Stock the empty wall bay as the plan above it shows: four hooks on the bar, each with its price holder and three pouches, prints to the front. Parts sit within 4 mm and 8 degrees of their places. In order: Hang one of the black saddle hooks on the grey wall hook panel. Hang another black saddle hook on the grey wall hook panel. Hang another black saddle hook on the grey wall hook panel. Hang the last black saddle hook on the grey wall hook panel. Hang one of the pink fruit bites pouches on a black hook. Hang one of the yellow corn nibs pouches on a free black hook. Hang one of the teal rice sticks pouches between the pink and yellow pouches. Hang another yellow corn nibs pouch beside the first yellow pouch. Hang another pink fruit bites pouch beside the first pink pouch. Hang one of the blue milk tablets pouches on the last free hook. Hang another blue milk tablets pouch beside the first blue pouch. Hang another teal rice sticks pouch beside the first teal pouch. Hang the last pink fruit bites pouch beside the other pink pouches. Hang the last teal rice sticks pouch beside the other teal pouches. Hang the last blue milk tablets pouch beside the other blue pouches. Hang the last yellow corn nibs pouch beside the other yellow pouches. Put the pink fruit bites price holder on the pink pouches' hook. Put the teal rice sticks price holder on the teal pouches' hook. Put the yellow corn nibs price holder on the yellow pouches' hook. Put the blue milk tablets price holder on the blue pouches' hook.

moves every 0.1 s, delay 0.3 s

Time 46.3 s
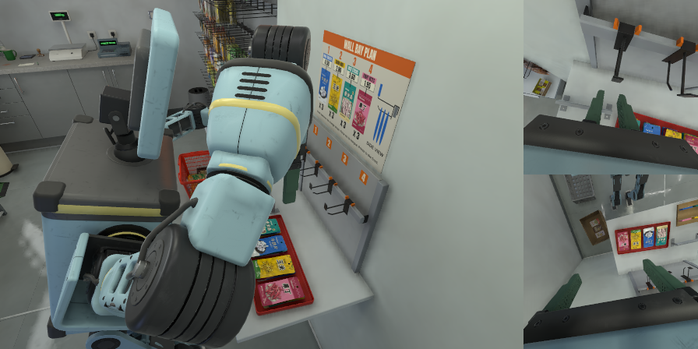C536 R508580351501600500470500595110e485564287 L519661484550585517531501405024e431626520

R500500501
R500502503501500501500
R500503505502501501500
R499505508504501502500
R498506511505501503500
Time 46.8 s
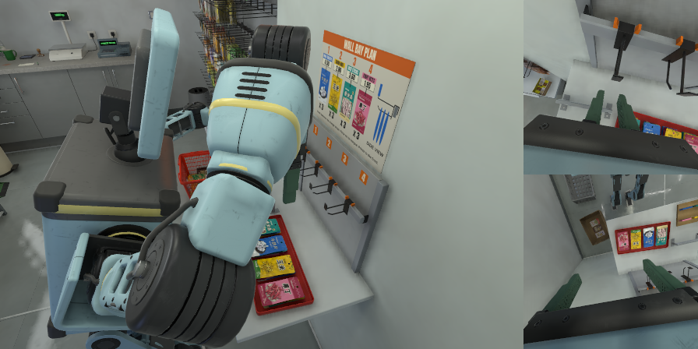C536 R508580351501600500470500595110e485564287 L519661484550585517531501405024e431626521

R498508514506502504500
R498508516508503504500
R497509519509503505500e503505498
R496510521510504507500e504505499 L499500500
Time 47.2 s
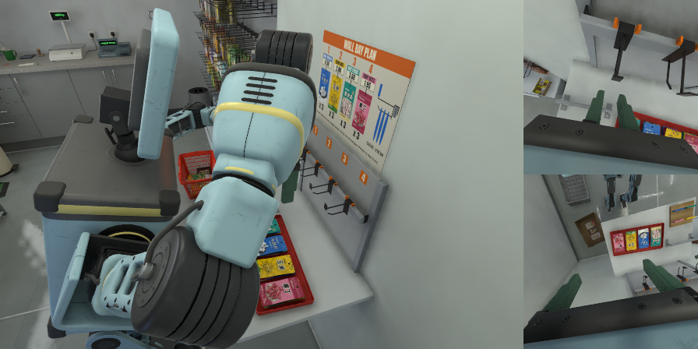C536 R508582355498600505471494596110e486565287 L519661484550585517531501405024e431626521

R495510524511504508500e506506499
R494509526512505509500
R493509528512507511500
R492508529513508513500
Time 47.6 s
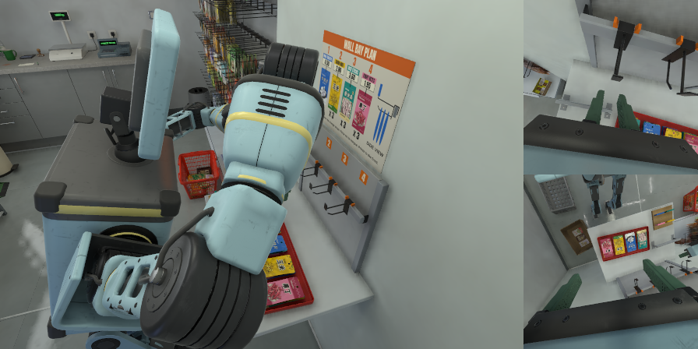C536 R506586363490598518477480595110e488567287 L519661484550585517531501405024e431626521

R491505530514509514500
R491503531514510516500
R491501531514511518500e507511498
R492500531514512520500e506512496
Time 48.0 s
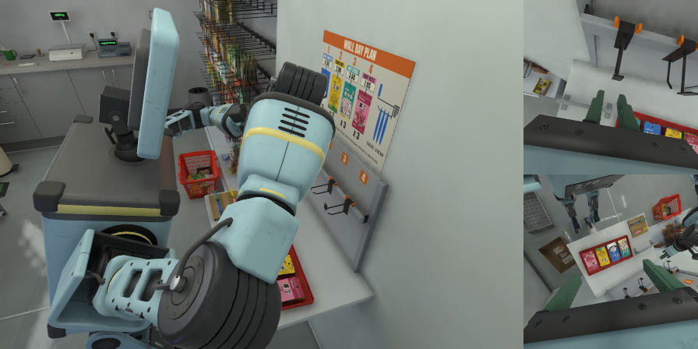C536 R503590373479592534488463592110e492571287 L519661484550585517531501405024e431626521

R494497531514514522500
R497494530514515524500
R500492528513516526500
R503492526512517528500
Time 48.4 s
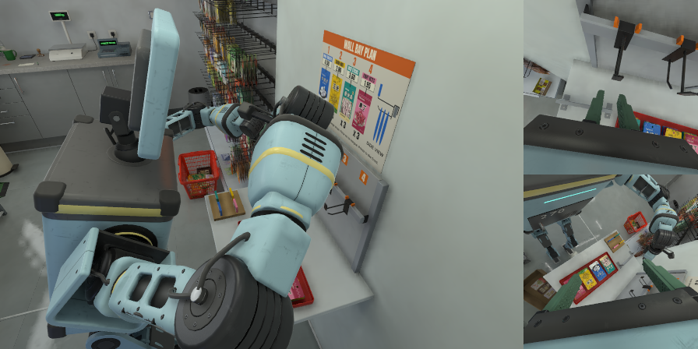C536 R499591386465576555514446583110e495576286 L519661484550585517531501405024e431626521

R507491524511518529500
R512492522511519531500
R518494520510520533500
R523497516508520534500
